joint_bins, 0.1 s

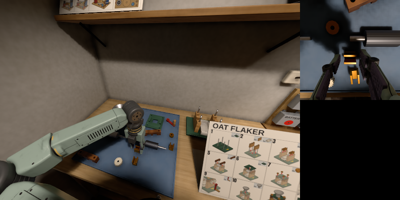R joints -81 96 79 135 78 94 -39, 547 73 46, 0 0 -100, -28 -96 0, 45. Torso joints 601. Base. Camera 245 1 549, 83 1 -56, 1 -100 0

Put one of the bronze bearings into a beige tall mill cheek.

128 127 130 128 130 127 128 95 128 128 128 128
